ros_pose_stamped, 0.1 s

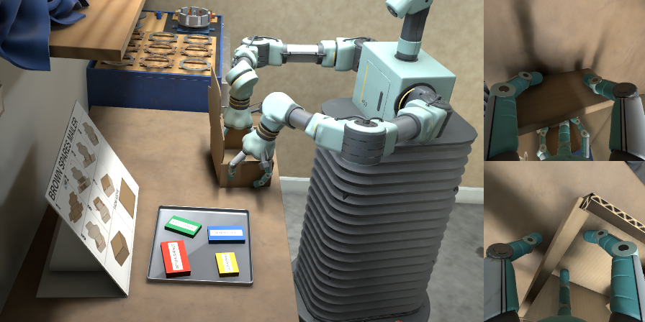R 508 -47 869, 0 -6 -100, 11 99 -6, 79, tips 0 -47 147, 42 17 146, -43 25 147. L 527 132 890, 29 -19 -94, 88 44 19, 74, tips 0 42 147, 40 -24 147, -40 -24 147. Base. Camera 922 1489 1787, -24 -82 -52, -97 23 8
right_pose: {position: {x: 0.5079, y: -0.0470, z: 0.8692}, orientation: {x: 0.053, y: 0.998, z: -0.029, w: 0.002}}
right_gripper: {position: 0.0787}
right_thumb: {thumb_x: 0.0000, thumb_y: -0.0470, thumb_z: 0.1470}
right_index: {index_x: 0.0420, index_y: 0.0170, index_z: 0.1464}
right_middle: {middle_x: -0.0428, middle_y: 0.0251, middle_z: 0.1467}
left_pose: {position: {x: 0.5266, y: 0.1324, z: 0.8899}, orientation: {x: 0.530, y: 0.829, z: -0.001, w: 0.177}}
left_gripper: {position: 0.0742}
left_thumb: {thumb_x: 0.0000, thumb_y: 0.0418, thumb_z: 0.1471}
left_index: {index_x: 0.0402, index_y: -0.0237, index_z: 0.1469}
left_middle: {middle_x: -0.0404, middle_y: -0.0237, middle_z: 0.1465}
base: {forward: 0.0000, left: 0.0000, turn_left: 0.000}

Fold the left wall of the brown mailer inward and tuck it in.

right_pose: {position: {x: 0.5057, y: -0.0497, z: 0.8582}, orientation: {x: 0.049, y: 0.998, z: -0.042, w: -0.001}}
right_gripper: {position: 0.0640}
right_thumb: {thumb_x: 0.0000, thumb_y: -0.0469, thumb_z: 0.1470}
right_index: {index_x: 0.0422, index_y: 0.0223, index_z: 0.1471}
right_middle: {middle_x: -0.0347, middle_y: 0.0211, middle_z: 0.1466}
left_pose: {position: {x: 0.5268, y: 0.1319, z: 0.8893}, orientation: {x: 0.531, y: 0.829, z: -0.001, w: 0.177}}
left_gripper: {position: 0.0577}
left_thumb: {thumb_x: 0.0000, thumb_y: 0.0336, thumb_z: 0.1465}
left_index: {index_x: 0.0398, index_y: -0.0231, index_z: 0.1469}
left_middle: {middle_x: -0.0400, middle_y: -0.0237, middle_z: 0.1465}
base: {forward: -0.0001, left: -0.0001, turn_left: 0.000}
